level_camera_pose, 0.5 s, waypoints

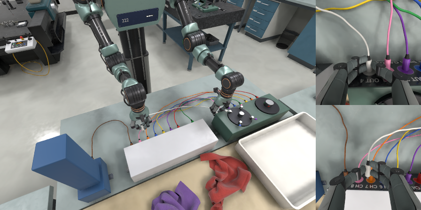R -99 616 383, 0 100 0, 89 0 45, 6, tips 0 -13 145, 12 10 146, -12 10 146. L 322 662 498, 0 100 0, 96 0 29, 6, tips 0 13 144, 12 -9 146, -12 -9 146. Base. Camera 1571, -2 76 65, 100 3 0
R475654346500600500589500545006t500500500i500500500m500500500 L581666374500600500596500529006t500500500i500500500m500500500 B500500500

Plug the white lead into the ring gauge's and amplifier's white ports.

R475654346500600500589500545000t500517492i500485493m500486493 L580666374500600500596500528015t500505500i500495500m500495500 B499500500
